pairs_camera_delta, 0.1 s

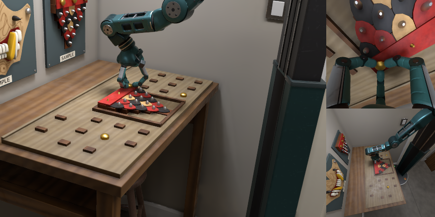R -129 -82 1577, -7 91 40, -100 -6 -4, 21, tips 0 -19 136, 16 9 136, -17 10 136. Base. Camera 601, 7 -92 -39

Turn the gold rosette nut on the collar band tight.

position x=+0 y=+0 z=+0 rotation rx=-2.4 ry=+25.6 rz=+11.1 grip=-15 thumb thumb_x=+0 thumb_y=+13 thumb_z=-8 index index_x=-17 index_y=-10 index_z=-14 middle middle_x=+18 middle_y=-11 middle_z=-15
